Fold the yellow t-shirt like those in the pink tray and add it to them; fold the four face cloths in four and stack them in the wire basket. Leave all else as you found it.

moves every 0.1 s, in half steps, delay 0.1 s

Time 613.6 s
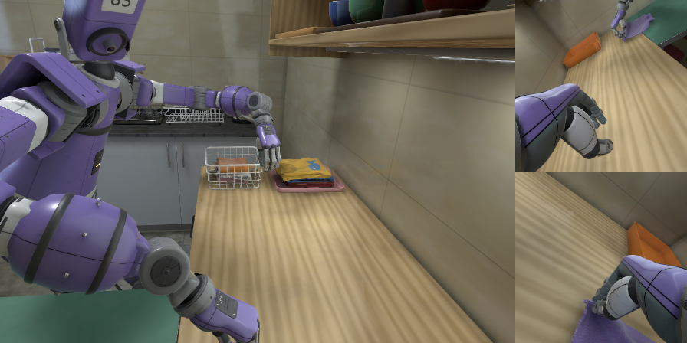C523 R496623341500600500600500499000t516538625i521551626m505550625r487547622e407539325 L510595490500600500463500593027t515474624i521432626m504432625r488432622e444551556

R525498576500490500500
R520500577500490500500
R519500575500492500500
R519500575502492499500e537522513
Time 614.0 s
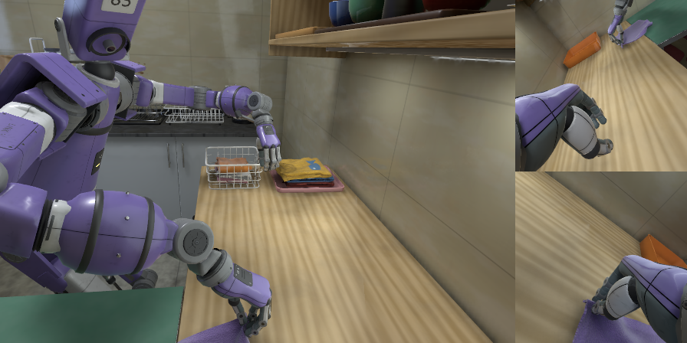C523 R501623358500600499600500506000t516538625i521551626m505550625r487547622e413545327 L510595490500600500463500593027t515474624i521432626m504432625r488432622e444551556

R519500578502490499500
R519500581500490500500
R517502580501490502500
R522500578500492500500
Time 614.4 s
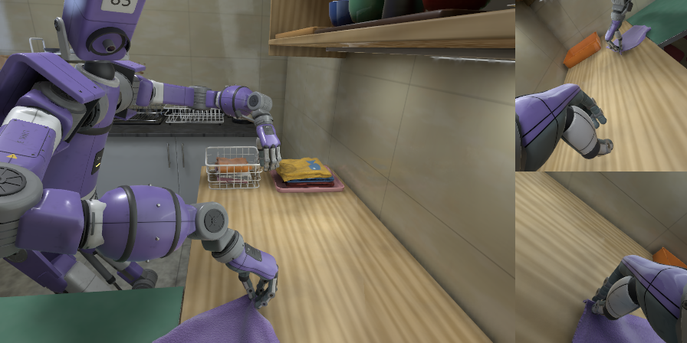C523 R505623375500600500599500513000t516538625i521551626m505550625r487547622e421550330 L510595490500600500463500593027t515474624i521432626m504432625r488432622e444550556

R522500576500494500500
R522500578500494500500
R520500577
R521500574500496500500e548522535
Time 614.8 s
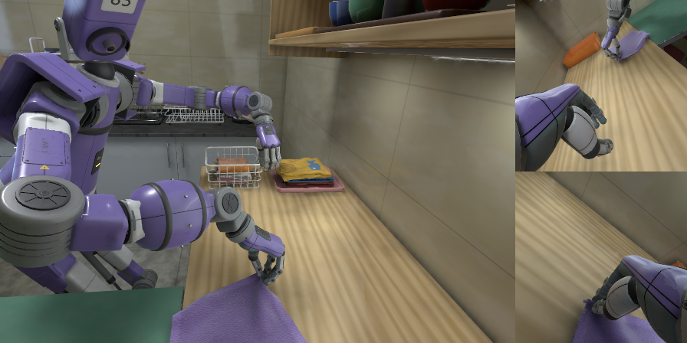C523 R510623391500600500598500517000t516538625i521551626m505550625r487547622e430557336 L510595490500600500463500593027t515474624i521432626m504432625r488432622e444550556

R521500574500496500500
R519500565500496500500
R516500560500496500500
R516498550
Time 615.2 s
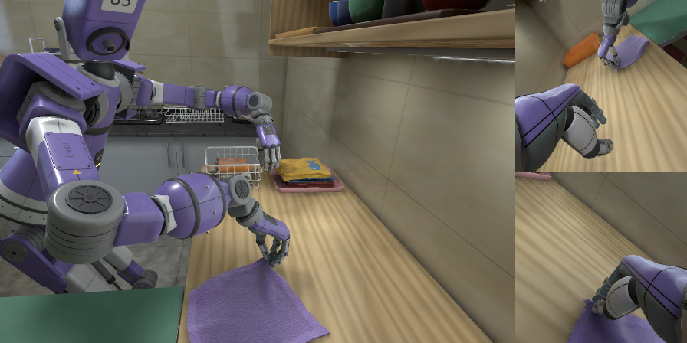C523 R514623406500600500598500520000t516538625i521551626m505550625r487547622e440562343 L510595490500600500463500593027t515474624i521432626m504432625r488432622e444550556

R512500542500498500500
R510500533
R508500525502498499500
R504500515
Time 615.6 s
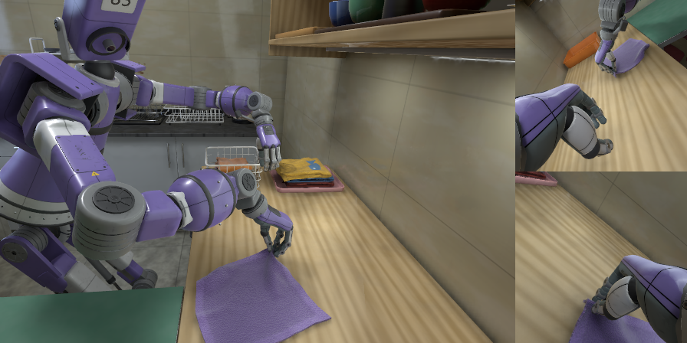C523 R516623415500600500598500521000t516538625i521551626m505550625r487547622e446565350 L510595490500600500463500593027t515474624i521432626m504432625r488432622e444550556

hold
hold
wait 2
E502500
E518502
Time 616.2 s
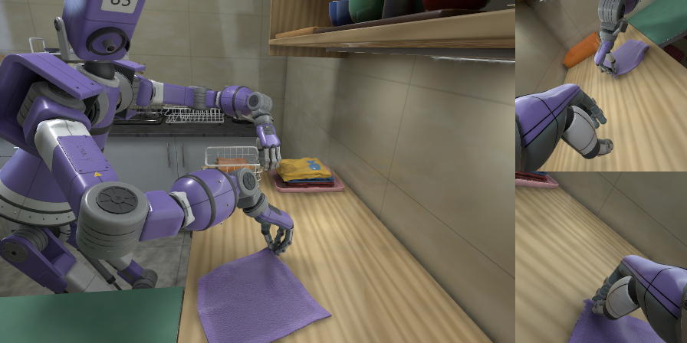C523 R517623415500600501598500522000t516538625i521551626m505550625r487547622e446566350 L510595490500600500463500593027t515474624i521432626m504432625r488432622e444550556

E546506
E573509
E584511
R500500500498500501500 E572509
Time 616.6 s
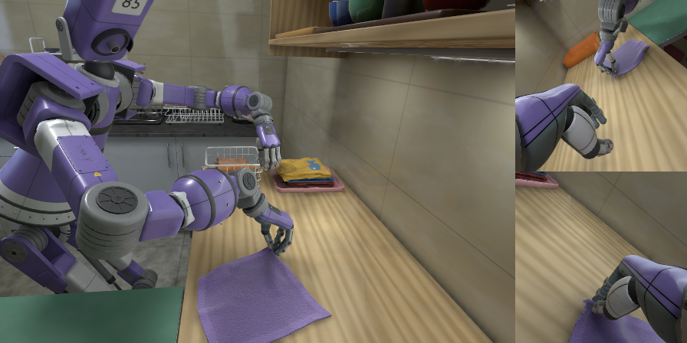C523 R517623415500600501598500522000t516538625i521551626m505550625r487547622e446566350 L510595490500600500463500593027t515474624i521432626m504432625r488432622e444550556

hold
hold
hold
hold
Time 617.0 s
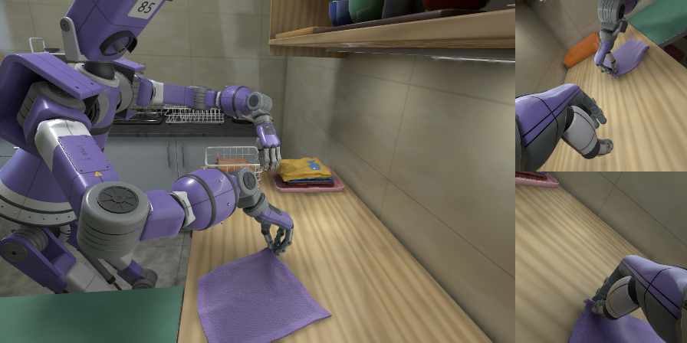C523 R517623415500600500598500522000t516538625i521551626m505550625r487547622e446566351 L510595490500600500463500593027t515474624i521432626m504432625r488432622e444550556

hold
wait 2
R502500512
R503500524
R506500540500498500500e522504524
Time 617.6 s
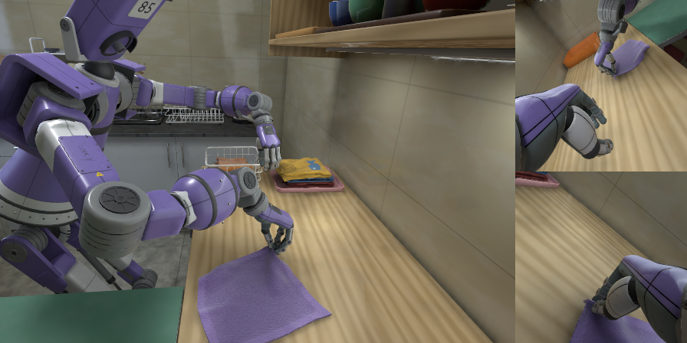C523 R517623418500600500598500522000t516538625i521551626m505550625r487547622e447566352 L510595490500600500463500593027t515474624i521432626m504432625r488432622e444550556

R510500551
R512500563t505543475
R511502570500498500500
R511502570
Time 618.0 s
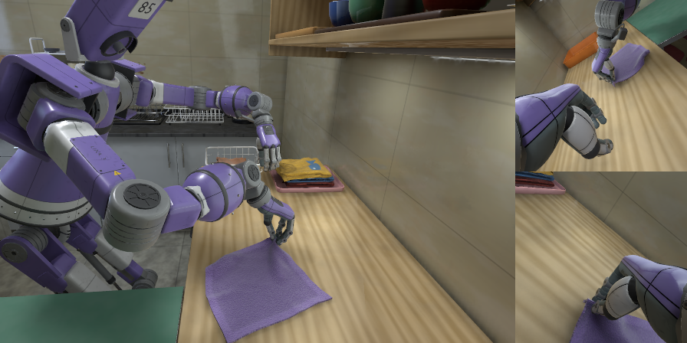C523 R519623429500600500597500523000t516538625i521551626m505550625r487547622e452568358 L510595490500600500463500593027t515474624i521432626m504432625r488432622e444551556

R513502567
R514502571e529506558
R515504573e528504562
R514506571e524506564
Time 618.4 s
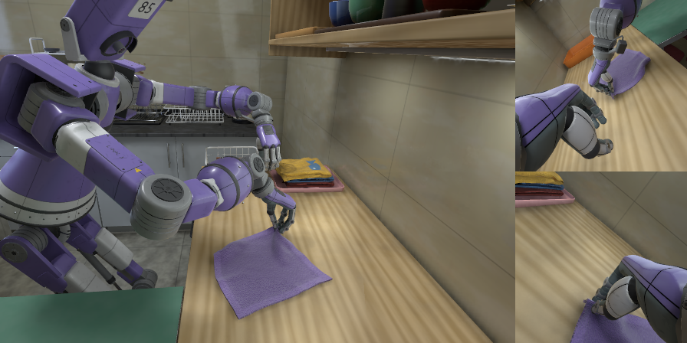C523 R522624444500600500597500523000t516538625i521551626m505550625r487547622e458571371 L510595490500600500463500593027t515474624i521432626m504432625r488432622e444550556

R513508567e519510561
R512510563e517508560
R510512553499502498500e512506553
R509512541
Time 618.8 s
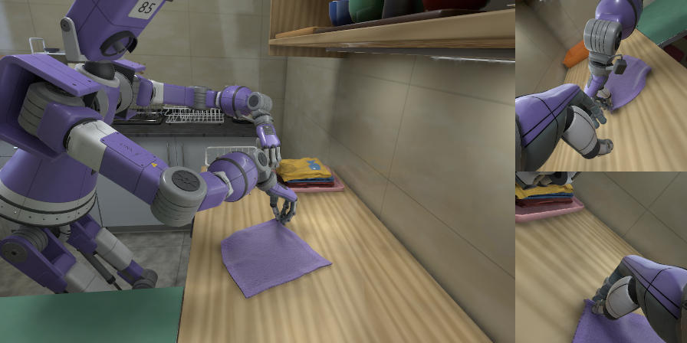C523 R524626459500600500597500523000t516538625i521551626m505550625r487547622e464572387 L510595490500600500463500593027t515474624i521432626m504432625r488432622e444550556

R505512530500502500500
R502508514
hold
hold
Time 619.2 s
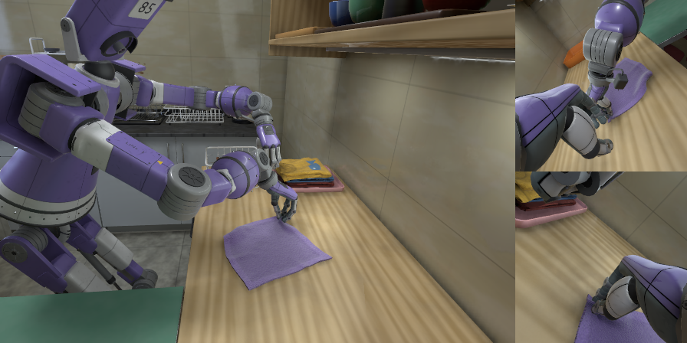C523 R525628463500600500598501522000t516538625i521551626m505550625r487547622e464573391 L510595490500600500463500593027t515474624i521432626m504432625r488432622e444551556

Rt505543476
Rt503531485i498483492m500494496r500505500
Rt500507496i500503499m499508499r500511500
Rt499489500i499515500m500513500r499519500
Rt499486500i499514499m500515500r500514500
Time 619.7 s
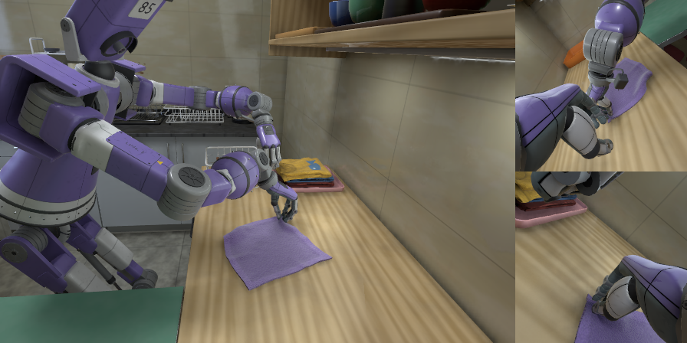C523 R525628463500600500598500522004t515538624i521557626m504557624r487558622e464573391 L510595490500600500463500593027t515474624i521432626m504432625r488432622e444551556

Rt500484501i499515499m500514501r500510500
Rt500493500i500506500m500507501r501505500
Rt500499500m500502500
Ri500499500r500501500
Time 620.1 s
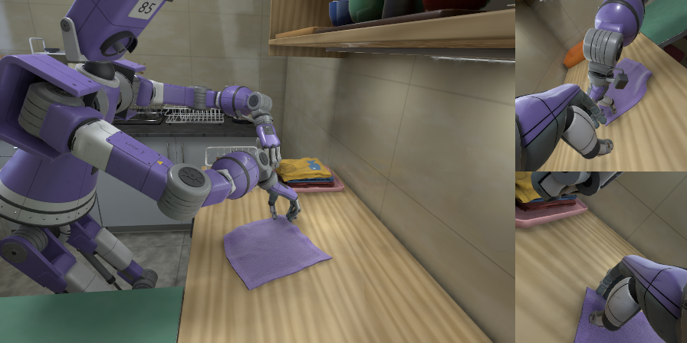C523 R525628463500600500598500522030t515524624i521570625m504569626r488568622e464573391 L510595490500600500463500593027t515474624i521432626m504432625r488432622e444551556

Ri500499500
Ri500499500
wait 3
R500490500
R500480500
R501468497
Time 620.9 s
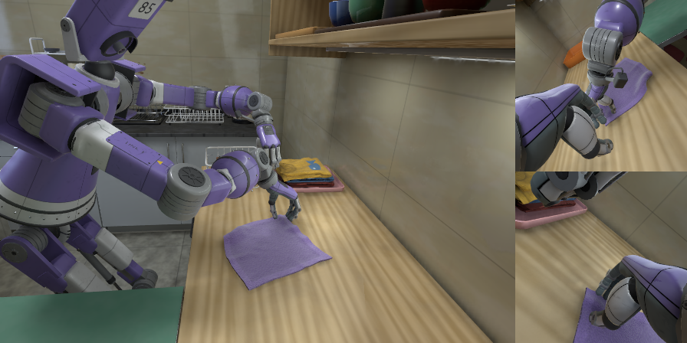C523 R525626463500600500598500522028t515525625i521568625m504569625r487569622e464573391 L510595490500600500463500593027t515474624i521432626m504432625r488432622e444551556

R503460495
R506450486
R506448473500498500500
R508458458
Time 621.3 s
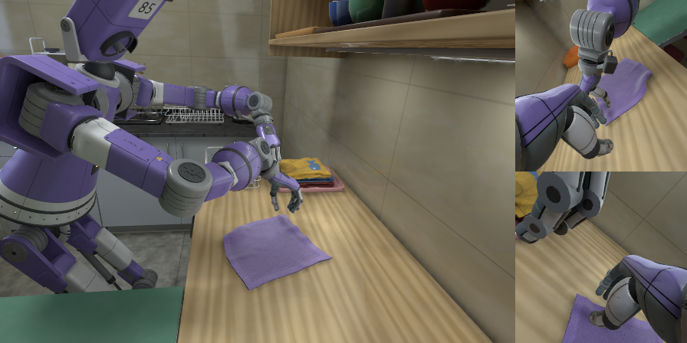C523 R526617461500600500598500522028t515525625i521568625m504569625r487569622e466570389 L510595490500600500463500593027t515474624i521432626m504432625r488432622e444551556

R512466444500498500500e497476451
R514474437500498500500e494476447
R515480434500498500500
R514486433500498500500
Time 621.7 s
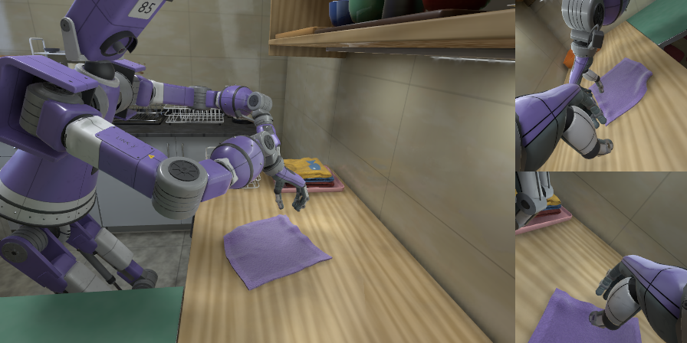C523 R529610447500600500597500524028t515525625i521568625m504569625r487569622e464564377 L510595490500600500463500593027t515474624i521432626m504432625r488432622e444550556

R514490433500496500500
R516494432
R518496431501496502500
R518496431
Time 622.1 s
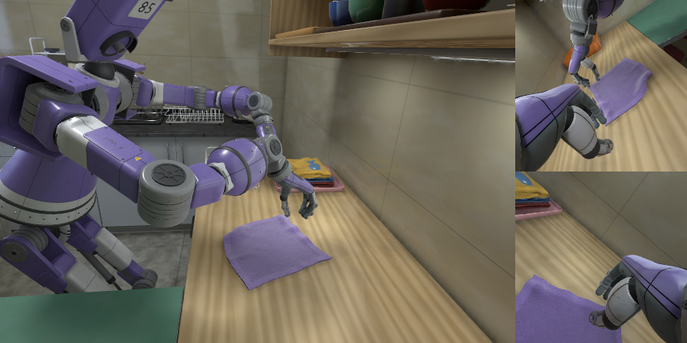C523 R532608434500600500597500526028t515525625i521568625m504569625r487569622e462563369 L510595490500600500463500593027t515474624i521432626m504432625r488432622e444551556

R519496433500498500500
R520496435500498500500e485484467
R518498438500496500500
R519498446
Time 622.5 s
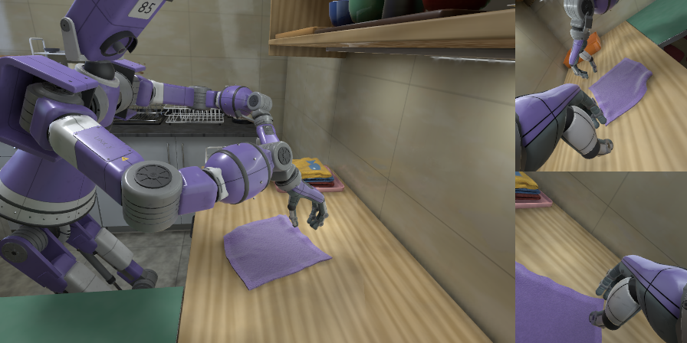C523 R536607420500600500596500528028t515525625i521568625m504569625r487569622e458561362 L510595490500600500463500593027t515474624i521432626m504432625r488432622e444551556

R515500455
R510500465500498500500
R507500475
R504500486
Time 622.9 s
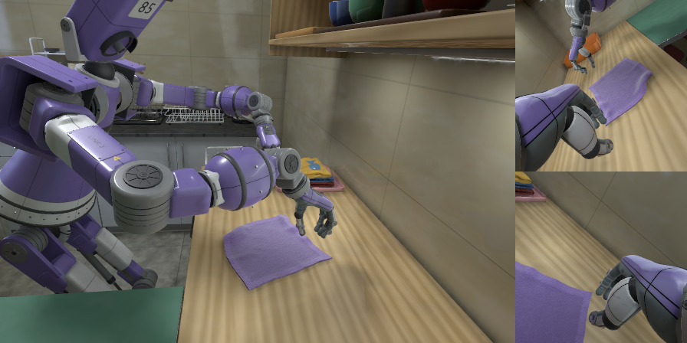C523 R539607411500600500596500530028t515525625i521568625m504569625r487569622e456559358 L510595490500600500463500593027t515474624i521432626m504432625r488432622e444551556

hold
hold
hold
R503504503 L505504490
R508506506500498500500 L511508482
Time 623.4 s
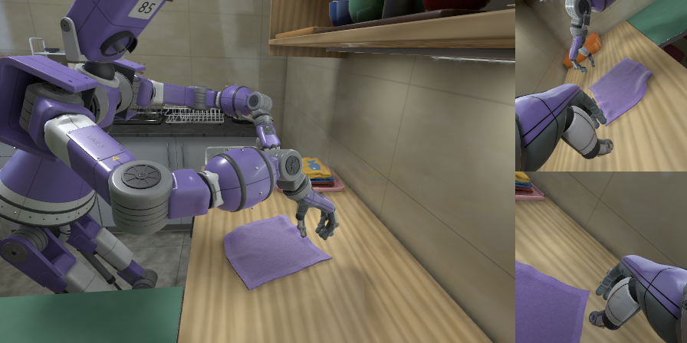C523 R539607410500600500596500530028t515525625i521568625m504569625r487569622e456559358 L510595490500600500463500593027t515474624i521432626m504432625r488432622e444551556

R511510509500496500500 L516516472
R514512510500496500500 L522520464
R516516512500496500500 L526526456500498500500e529506466
R517520514500494500500 L527532454
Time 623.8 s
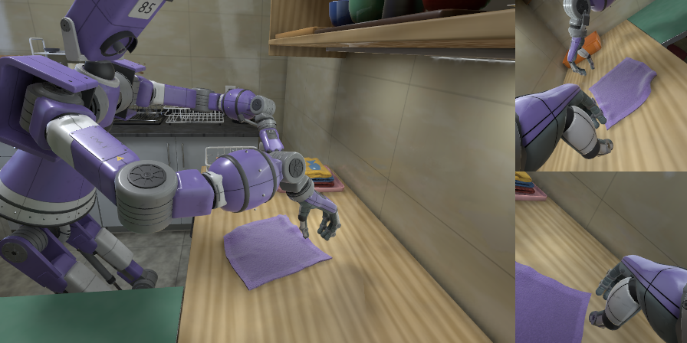C523 R542610412500600500595500532028t515525625i521568625m504569625r487569622e458560361 L514598483500600500463500593027t515474624i521432626m504432625r488432622e450552549

R516522512499494498500 L527536454
R516524510499494498500 L526540456500498500500
R513524508500494500500 L527542458
R511524509500494500500 L525544461499498498500
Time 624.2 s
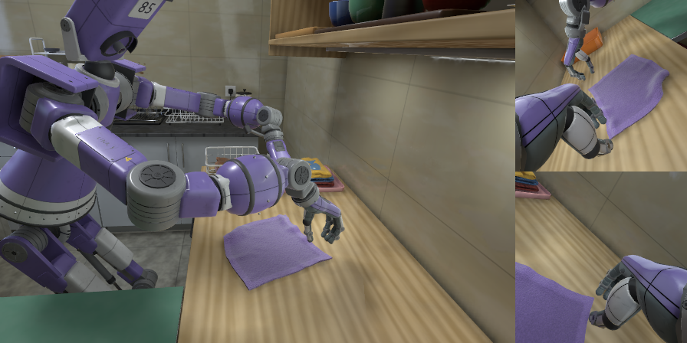C523 R545615415500600500593500536028t515525625i521568625m504569625r487569622e460562366 L520606473499600500462500593027t515474624i521432626m504432625r488432622e455556540

R509526508500496500500 L524548463499498498500
R506528506500496500500 L521548468
R504528505 L518548471500498500500
R504524505 L516544478
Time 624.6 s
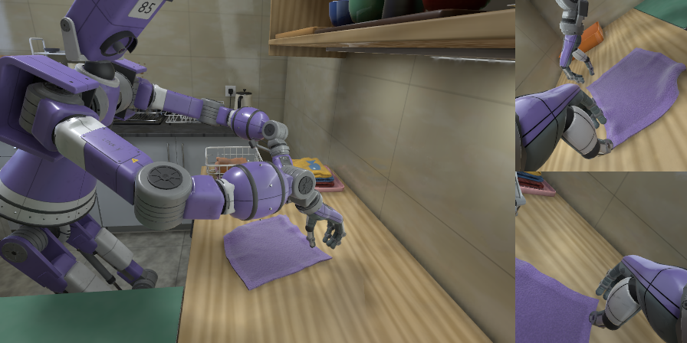C523 R547619416500600500592501539028t515525625i521568625m504569625r487569622e461564368 L524615467500600500461500592027t515474624i521432626m504432625r488432622e458560532

R503518501500498500500 L512536484
R502512499 L507526489499498498500
L503514495
hold
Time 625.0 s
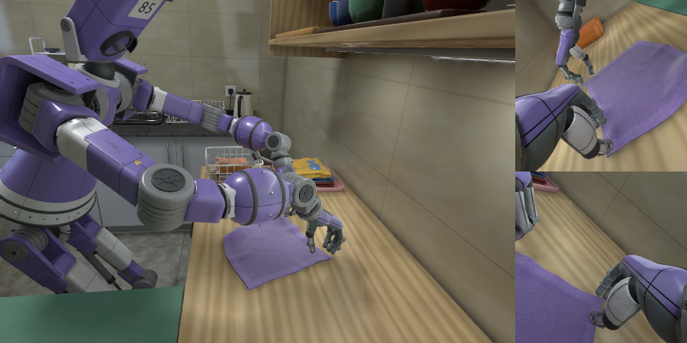C523 R547624416499600500592501540028t515525625i521568625m504569625r487569622e461565370 L527623463500600500460500592027t515474624i521432626m504432625r488432622e459564526

hold
L500500500
R500502500
R500506500 L500506500
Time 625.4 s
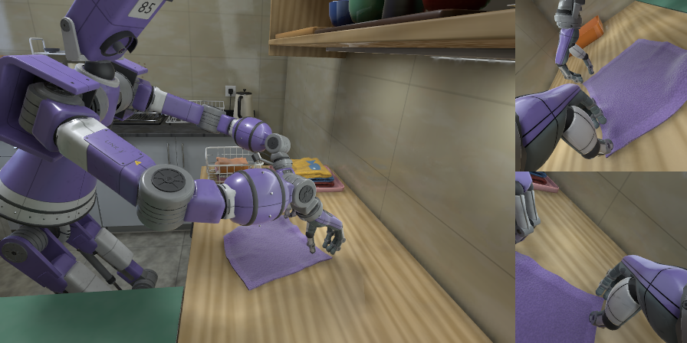C523 R547624416500600500592500540028t515525625i521568625m504569625r487569622e461565370 L527624463500600500460500592027t515474624i521432626m504432625r488432622e459564526

R500512500 L500512500
R500518500 L500518500
R500520500 L500520500
R500520500 L500518500
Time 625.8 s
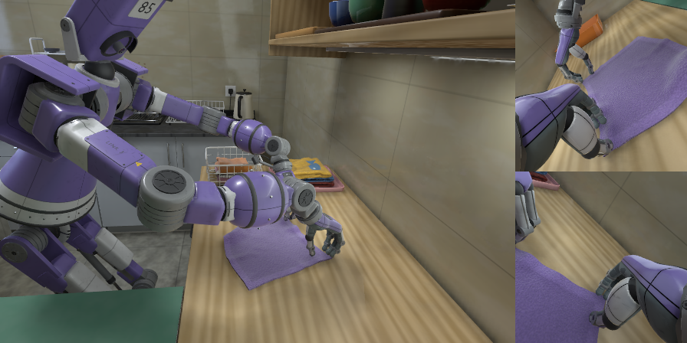C523 R547627417499600500592501540028t515525625i521568625m504569625r487569622e461566371 L527627463500600500460500592027t515474624i521432626m504432625r488432622e459565525

R500514500 L502514499
R500508500 L499510498
Le502494499
hold
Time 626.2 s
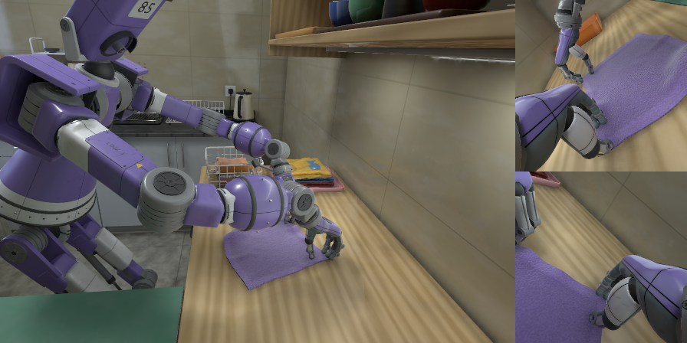C523 R547629417500600500592500540028t515525625i521568625m504568625r487569622e461568372 L527629463500600499460501592027t515474624i521433625m504432625r488432622e459567524

Rm500500501 Lm500500501
Rt500504500i500497500m500498501r500497500 Lt500498500i500503500m500502500r500503500
R500504500t500506500i500495500m500496500r500494500 Lt500496500i500505500m500504500r500505500
Ri500495500m500494500 Li500505500m500505500r500505500
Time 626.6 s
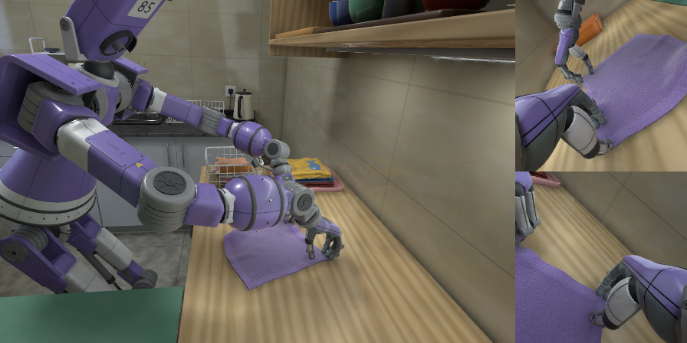C523 R547629417500600500592500540026t515527625i521567626m504567626r487567622e461567372 L527629463500600499460501592025t515473624i521434626m504433625r488433622e459566524

Rt500506500i500494500m500495500r500494500 Lt500496500i500506500m500504500r500505500
Rt500506500i500494500m500495500r500494500 Lt500496500i500506500m500504500r500505500
Rt500506500i500494500m500495500r500494500 Lt500496500i500506500m500504500r500505500
Rt500506500i500494500m500495500r500494500 L501504502t500496500i500506499m500504500r500505500
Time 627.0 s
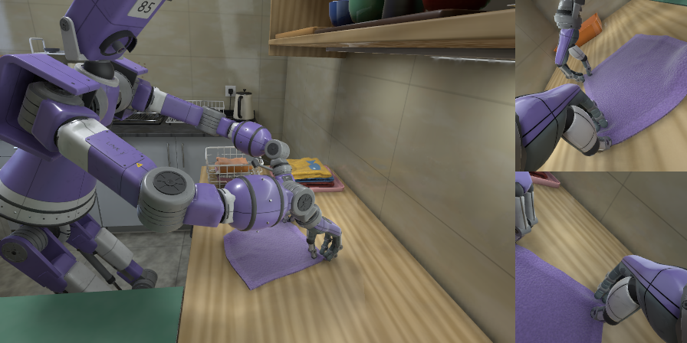C523 R547629417500600500592500540012t515533625i521560626m504561625r487559622e461567372 L527629462500600499460501592015t515469624i521440626m504439625r488440622e459566524

Rt500507499i500494499m500495500r500494500 Lt500496500i500507499m500504500r500505500
Rt500507499i500493499m500495500r500494500 Lt500496500i500506500m500504500r500505500
Rt500507499i500494499m500495500r500494500 Lt500495500i500505500m500504500r500506500
Rt500502500i500494500m500495500r500494499 Lt500495500i500507499m500504500r500506500
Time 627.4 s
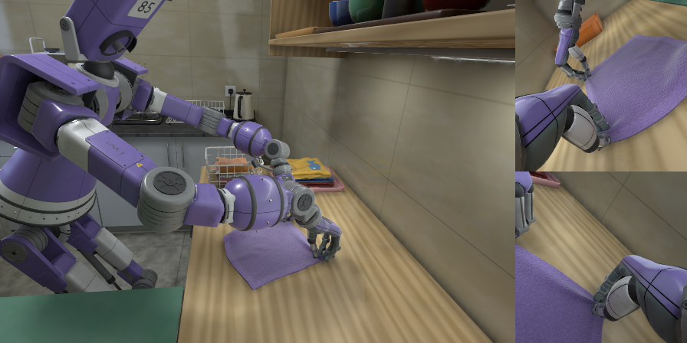C523 R547629417500600500592500540003t515537625i521554626m504555625r487552622e461567372 L527629463500600499460501592005t515465624i521446626m504444625r487446622e459566524

Rt500502499i500493499m500494500 Lt500494500i500507498m500505500r500506500
Ri500493498m500494499 Lt500493499m500505500
Rt501513497i499494498m500497499 Lt500497499i500503499m500506500
Rt503530489i498487494m501494496 Lm500507499
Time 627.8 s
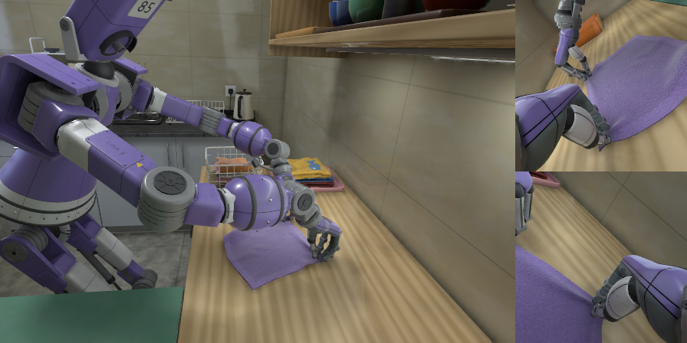C523 R547629417500600500592500540001t515534626i521550625m504550626r487547621e461567372 L527629462500600499460501592002t515464626i522447626m504446626r487453622e459566524

Rt505544478i497479489m501490493 Lt501487496i499508497m500504497
Rt506547474i498475487m501487493 Lt502471489i498516493m501507495
Rm501487493 Lt505458479i497524488m501511493
Lt506456475i497527486m501513492
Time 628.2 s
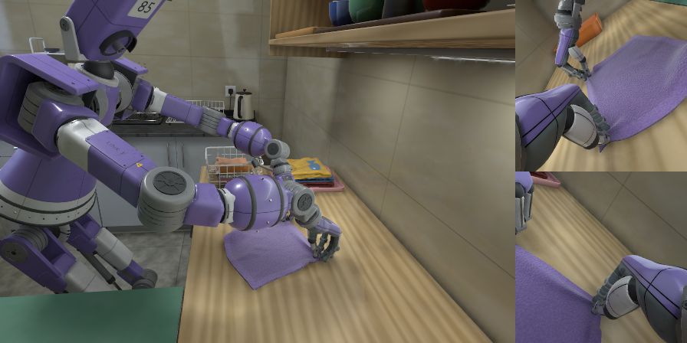C523 R547629417500600500592500540000t516538625i521551626m504551625r487547621e461567372 L527629462500600499460501592000t515463625i521447626m504448626r487453622e459566524

L501504502
Lt506457475m502513493
hold
hold
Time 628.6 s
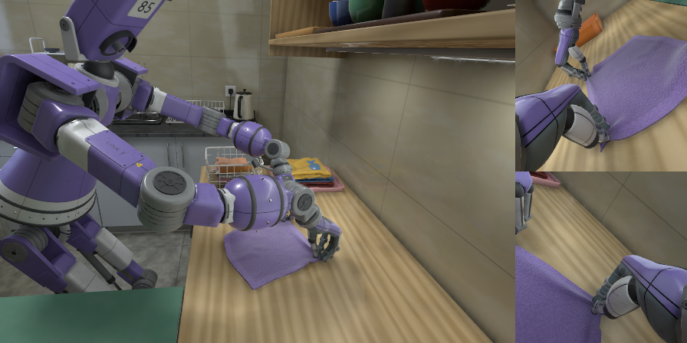C523 R547629417500600500592500540000t516538625i521551626m505551626r487547621e461567372 L527629463500600499460501592000t515461625i521447626m504448625r487453622e459566524

hold
R498496501 L499494503
R496486499 L499484503502500499500
R496476499502502499500e498486482 L499476503501500497500
R496470499t505545474 L496472501
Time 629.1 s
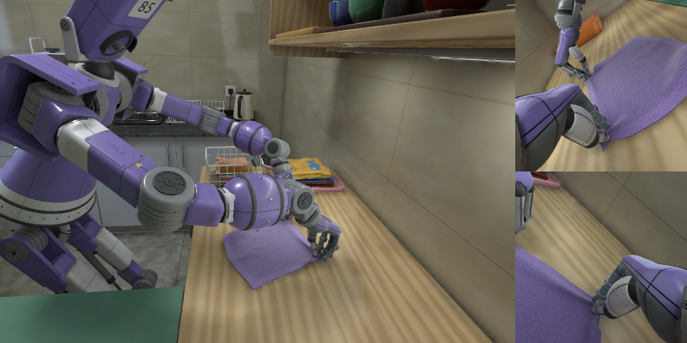C523 R547627417499600500591501540000t516538625i521552626m505551626r487547621e460567371 L527627463500600500460500592000t516461625i522447626m505448626r487453622e459565525

R496472499501502497500 L496472501499500498500
R496478499 L498476501
R497488499 L500486500
hold
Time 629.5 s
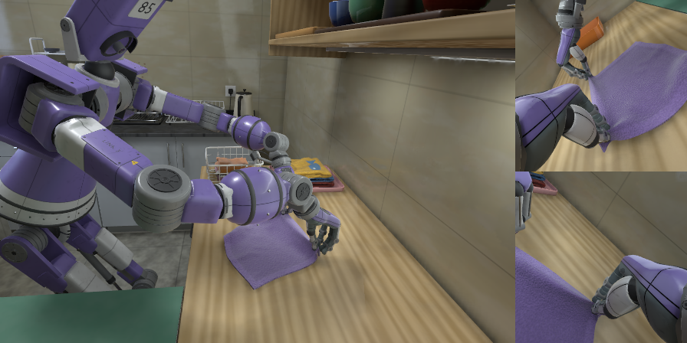C523 R546621417501600501592499539000t516538625i522552626m505551626r487547621e460564367 L526621463502600500460501592000t516461625i522447626m505448626r487453622e459563528

hold
R500500500
R498498501 L499500503
R494490500502502499500 L497492503501500497500
R490482501 L497482503500500494500
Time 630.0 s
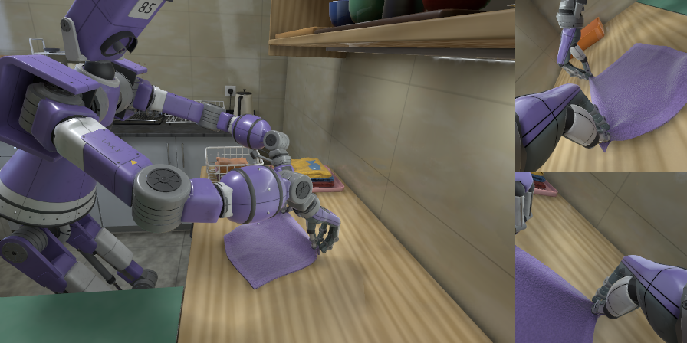C523 R546621417501600501592499539000t516538625i522552626m505551626r487547621e460564367 L527621463502600500460501592000t516461625i522447626m505448626r487453622e459563528

R484474501503502497500 L495470504500498492500
R480466502503504497500 L494462506499498490500
R473456500505506496500 L494452508498498488500
R471448503505506496500 L494444508498498486500
